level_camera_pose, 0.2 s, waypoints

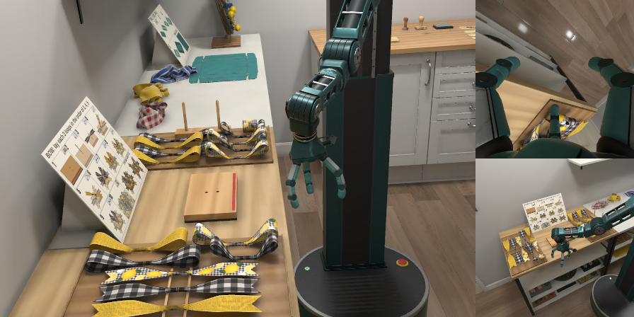R 150 697 1241, 13 96 -26, 9 -28 -96, 119, tips 0 -69 153, 58 34 153, -58 34 153. Base. Camera 1633, -3 42 90, 100 7 0
R537674560513596474509472404119t500500500i500500500m500500500 B500500500

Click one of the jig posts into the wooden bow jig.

R512671573513593466517464408091t500511500i485491500m515491500
